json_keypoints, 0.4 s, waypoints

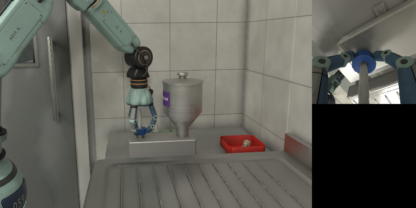R 397 260 89, 0 0 -100, 61 -79 0, 37, tips 0 -26 146, 22 13 146, -24 13 146. Base. Camera 459 -824 412, 0 98 -21, 100 0 -1
{"arm": {"points": [396.9, 259.8, 209.2, 379.8, 282.9, 89.3, 414.3, 237.9, 89.2], "thumb": [0.0, -25.9, 146.3], "index": [22.2, 13.5, 146.2], "middle": [-23.8, 13.1, 146.3]}, "base": [0.0, 0.0, 0.000]}

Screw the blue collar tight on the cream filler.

{"arm": {"points": [396.2, 258.5, 210.2, 378.0, 281.7, 90.3, 414.7, 236.4, 90.1], "thumb": [0.0, -28.2, 146.3], "index": [24.2, 14.4, 146.2], "middle": [-26.0, 13.9, 146.2]}, "base": [-0.1, -0.1, 0.000]}
